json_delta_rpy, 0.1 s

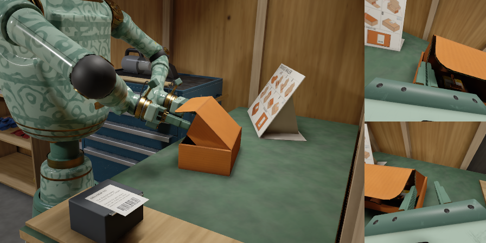R 447 -15 155, 93 18 -32, 26 -94 23, 45. L 444 243 123, 97 4 -23, 6 -100 6, 2. Base. Camera 701 -908 450, -27 92 -29, 96 29 3

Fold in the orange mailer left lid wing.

{"right": {"position": {"x": -3.8, "y": -0.9, "z": 1.5}, "grip": 0.38}, "left": {"grip": 0.00}}
